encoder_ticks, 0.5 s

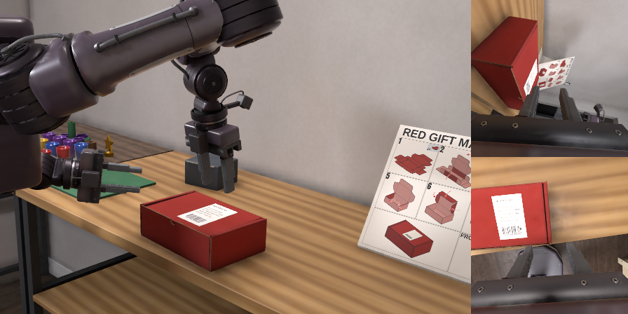R joints 120 37 -115 115 -71 9 -18, 467 -136 189, 17 1 -98, 6 -100 0, 55. L joints 52 63 -123 132 62 -14 -50, 411 85 147, 85 -52 -12, 14 1 99, 33. Torso joints 756. Base. Camera -219 -996 543, 62 74 -26, 77 -64 3
3408,2471,743,3358,1235,2147,1848,55,2634,2764,650,3555,2748,1883,1482,33,756,0,0,2048

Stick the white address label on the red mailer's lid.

done
